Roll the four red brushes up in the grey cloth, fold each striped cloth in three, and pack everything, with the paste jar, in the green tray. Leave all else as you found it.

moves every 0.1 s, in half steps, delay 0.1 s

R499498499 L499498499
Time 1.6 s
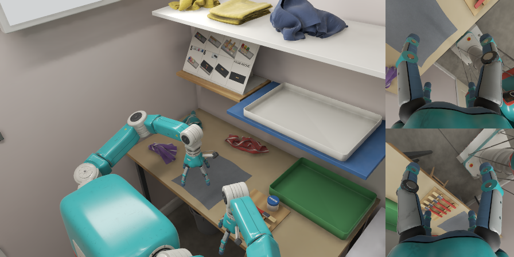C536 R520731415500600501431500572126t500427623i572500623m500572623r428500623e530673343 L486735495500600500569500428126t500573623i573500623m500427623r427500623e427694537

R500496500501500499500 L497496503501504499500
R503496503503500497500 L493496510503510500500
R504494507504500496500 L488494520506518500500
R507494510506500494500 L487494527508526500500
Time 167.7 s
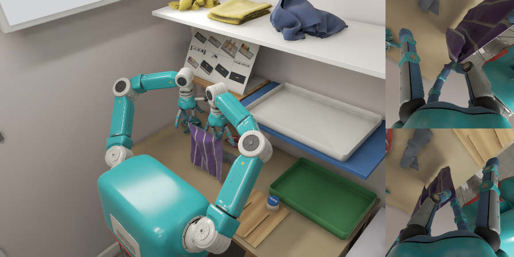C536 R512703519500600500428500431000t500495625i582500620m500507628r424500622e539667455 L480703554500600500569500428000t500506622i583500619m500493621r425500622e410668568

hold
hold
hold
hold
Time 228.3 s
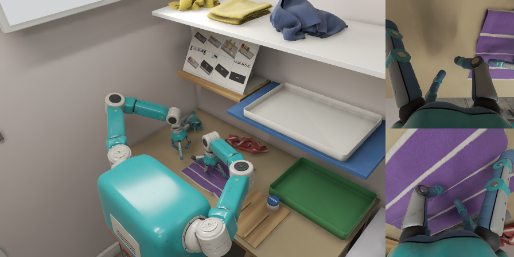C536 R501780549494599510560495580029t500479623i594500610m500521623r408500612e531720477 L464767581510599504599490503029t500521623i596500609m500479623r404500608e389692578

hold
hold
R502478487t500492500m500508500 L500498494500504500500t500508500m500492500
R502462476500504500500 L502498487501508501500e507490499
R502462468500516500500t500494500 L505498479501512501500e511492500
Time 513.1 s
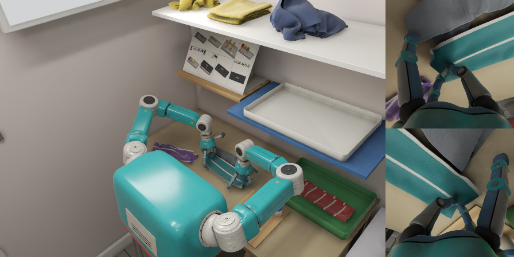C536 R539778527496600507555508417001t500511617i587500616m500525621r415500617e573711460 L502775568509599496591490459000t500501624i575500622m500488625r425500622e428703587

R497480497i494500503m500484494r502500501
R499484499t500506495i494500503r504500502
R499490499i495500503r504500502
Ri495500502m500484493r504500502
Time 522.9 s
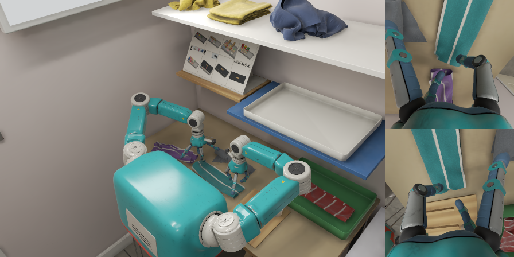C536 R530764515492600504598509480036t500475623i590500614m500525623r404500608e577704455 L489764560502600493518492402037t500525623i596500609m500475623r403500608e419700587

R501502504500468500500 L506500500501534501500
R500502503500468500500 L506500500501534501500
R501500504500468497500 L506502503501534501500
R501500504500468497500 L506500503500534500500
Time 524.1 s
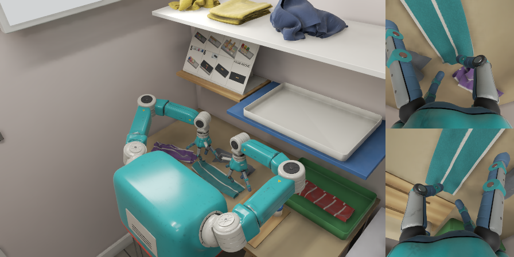C536 R532766518494600497586507551036t500475623i590500614m500525623r404500608e573707460 L493767562495600496445494417037t500525623i596500609m500475623r403500608e427702587

R499498501500488500500 L500498500500514500500
hold
R499496499500498500500
hold
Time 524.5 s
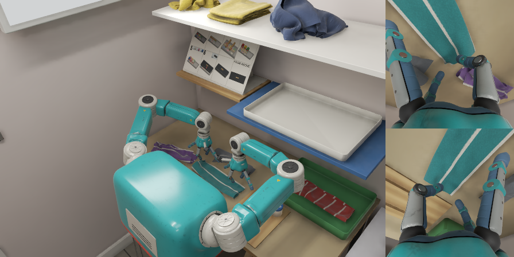C536 R532767519495600496581507558036t500475623i590500614m500525623r404500608e573707460 L493767562494600496438494422037t500525623i596500609m500475623r403500608e427702587

hold
R500504500t500497500m500503500 L501502499t500503500m500497500
R501510501 L501510499
R500516503499500501500 L503516497t500502500m500498500e506502500
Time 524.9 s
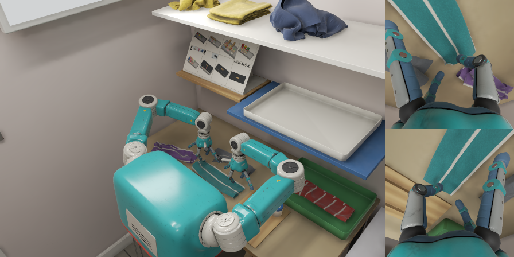C536 R532768519495600496582507558040t500473623i590500614m500526623r404500608e573708460 L494768562494600496438494422041t500527623i596500609m500473623r403500608e428703587

R500520503 L503520497499500501500
R501522504 L506520497
R501522504 L503522497
R500520503500500500500 L501522499
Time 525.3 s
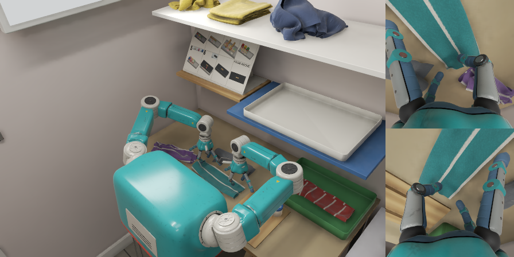C536 R532773520494600495581508558042t500472623i590500614m500528623r404500608e572711461 L495773562493600496438492422042t500528623i596500609m500473623r403500608e430705587

R500520500 L501522499500500500500
R500522500 L501522499
R499522499 L499520499
R499518499 L499518499
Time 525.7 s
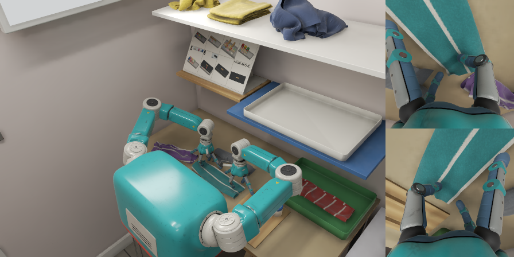C536 R533778520494600495581508558042t500472623i590500614m500528623r404500608e572714461 L495778562493600496438492422042t500528623i596500609m500473623r403500608e431708587

R499516499 L499516499
R499512499 L499512499
R499506499 L500508500
R499504499499500501500 L499504499
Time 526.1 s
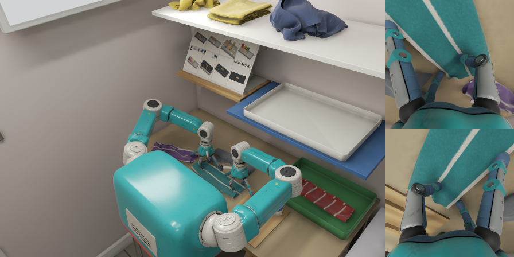C536 R533781520494600496581507558042t500472623i590500614m500527623r404500608e572716461 L495781562494600496438493422041t500528623i596500609m500474622r403500608e431709587

hold
Lm500498501
Rm500502501
Rt500504500i506500495m500498501 Lt500496500m500501501
R494504497t500505500m500497501 L496504496t500495500m500502501
R493504496t500505500 L494504494t500495500m500503501
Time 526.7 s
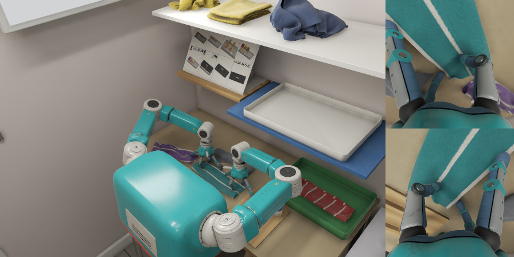C536 R533781520494600495582508557039t500474623i592500612m500526622r404500608e572716461 L495781562494600496438493422039t500526623i596500609m500474622r403500608e431710587

R490506493t500505500m500496501 L492506491t500495500
R489506491t500505500 L490506490t500495500
R489508491t500505500 L492506489t500495500
R487508490t500505500 L490508487t500495500m500501500
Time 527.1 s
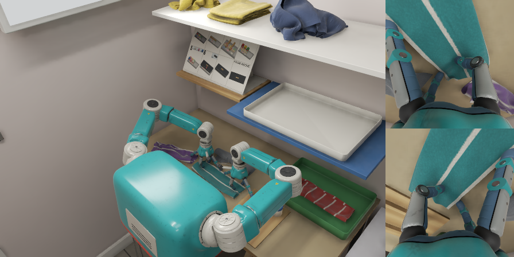C536 R532780520495600496582507557035t500480623i596500609m500529624r404500608e572715461 L495781561495600497438494421035t500519623i596500609m500472623r403500608e431709587

R486510491t500505500 L489508488t500495500m500501500
R486510491t500505500 L489510488t500495500m500501500
R485510490t500505500m500496499 L489510488t500495500m500501500
R485512490t500505500m500496499 L489510488t500495500m500501500
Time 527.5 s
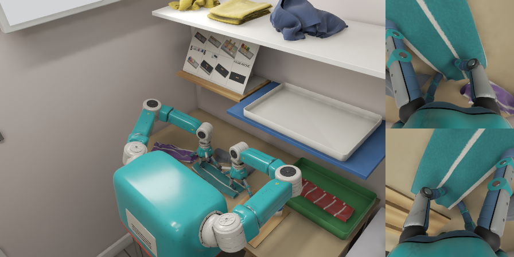C536 R531780519495600497582506557033t500486623i596500609m500532624r404500608e572715461 L494781560495600497438495421033t500514623i596500609m500467623r403500608e430709587

R487512490t500505500m500496499 L489510488t500495500m500500501
R487512490t500505500m500497499 L490510490t500495500m500500501
Rt500505500m500498500 L492510491t500495500m500500501
R490510493t500505500m500499500 L493510493t500494499
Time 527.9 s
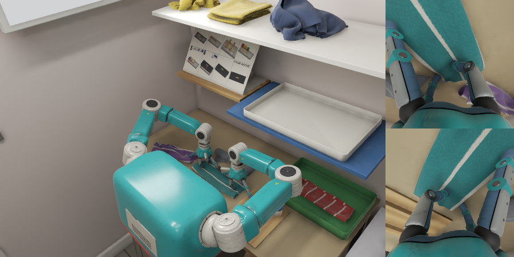C536 R530781519495600497582506557032t500493623i596500609m500538623r404500608e572715461 L493781559495600497438495421033t500508624i596500609m500462623r403500608e430709587

Rt500505500m500499500 Lt500494499m500500501
Rt500506500m500499500 Lt500494500
Rt500504498m500495500
R497508497t500509494i498500501m500484498r503500502 L496508496t500497498m500507500r501500501
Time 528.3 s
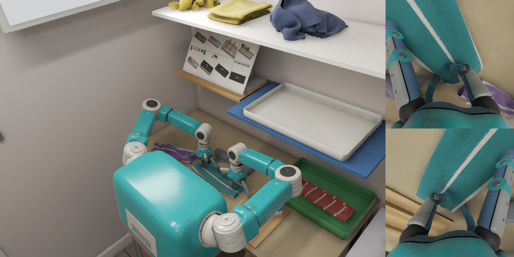C536 R529781518495600496582506557030t500498624i596500609m500542623r404500608e572715461 L493781559495600497438495421028t500502624i596500609m500460623r403500608e430709588

R497504497t500513490i496500504m500474494r505500504 L496504496t500491493i498500502m500518497r503500503
R494498494t500512490i494500505m500471492r505500504 L494500494t500486488i495500504m500528492r505500504
R494490494t500509494i494500505m500479493r505500504 L493492493i493500505m500527492r505500504
R496484496t500507497i494500504m500487496r505500504 L494484494t500491495i494500504m500517494r505500504
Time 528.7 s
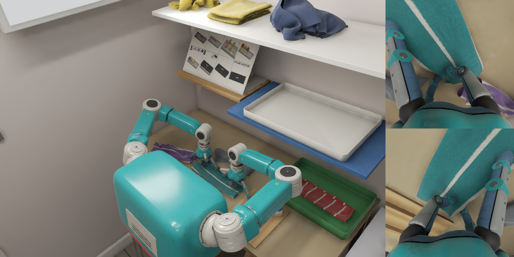C536 R529781518494600495581508557000t500509615i591500613m500523619r408500612e572715461 L492781558494600496438493422000t500491616i593500611m500477619r407500611e430709588

R496482496r506500504 L496480496t500493497i495500504r505500504
R496480496i497500502m500485494r506500504 L494480497i494500504m500514495r505500504
R494478494t500507495m500484493r506500504 L493478496t500493496m500516494r506500504
R494476494r506500503 L494478494t500493495i494500504m500516493r506500504
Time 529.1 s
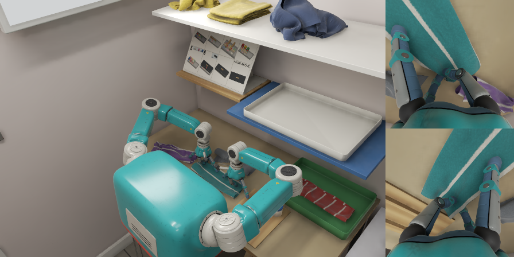C536 R528777517493600495581508557000t500510617i583500619m500524621r415500616e573713461 L491778557493600496438492422000t500490617i586500617m500477621r412500615e429707587

R496478496r506500503 L494478494i494500503m500517492r506500503
R496480496m500483493r506500503 L494480494i494500503r506500503
R496482496 L496482496i496500502r505500503
R496486496r503500502 L497486497i496500502r506500503
